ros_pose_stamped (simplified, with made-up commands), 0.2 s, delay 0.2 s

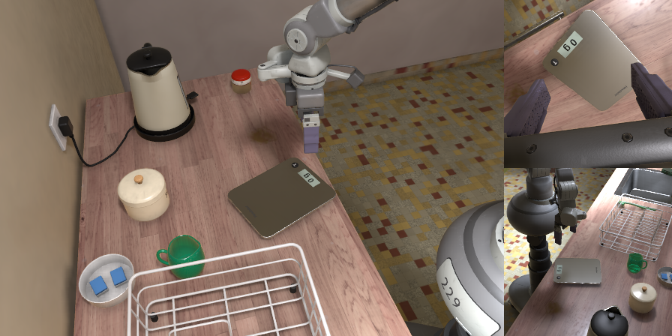R 319 -368 202, -3 5 -100, 30 95 3, 94. Camera 591 232 774, -16 -68 -72, -96 28 -5
pose: {position: {x: 0.3188, y: -0.3680, z: 0.2024}, orientation: {x: -0.154, y: -0.988, z: -0.020, w: 0.020}}
gripper: {position: 0.0940}

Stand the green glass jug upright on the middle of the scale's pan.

pose: {position: {x: 0.4218, y: -0.3372, z: 0.1850}, orientation: {x: -0.264, y: -0.964, z: -0.027, w: 0.032}}
